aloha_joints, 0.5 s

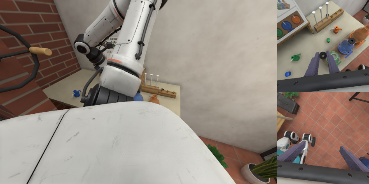R joints 18 109 14 128 -55 102 -138, 264 -352 298, 0 0 -100, 0 -100 0, 128. L joints 147 32 63 123 77 79 44, 60 605 225, 43 25 -87, 48 -88 -1, 26. Torso joints 311. Base. Head 79 38. Camera 86 84 532, 15 77 -62, 98 -19 0
[2.564, 0.551, 1.108, 2.151, 1.351, 1.375, 0.760, 0.20, 0.312, 1.903, 0.247, 2.241, -0.956, 1.785, -2.416, 1.00, 0.311, 0.000, 0.000, 0.000, 1.380, 0.669]

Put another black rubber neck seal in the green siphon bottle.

[2.550, 0.475, 1.106, 2.254, 1.289, 1.401, 0.657, 0.13, 0.313, 1.900, 0.245, 2.239, -0.957, 1.787, -2.417, 1.00, 0.311, 0.000, 0.000, 0.000, 1.380, 0.669]
